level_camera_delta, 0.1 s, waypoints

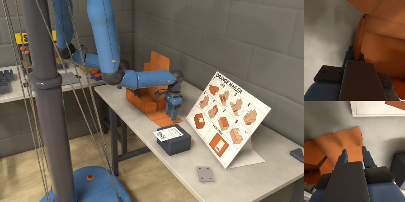R 118 685 1219, -5 100 7, 44 9 -89, 46. L -72 703 1512, 35 91 23, 54 0 -84, 14. Base. Camera 725, 1 44 90, 100 -3 0

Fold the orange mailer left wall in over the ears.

R506507493500488498500 L501509501501499498498 B500500500
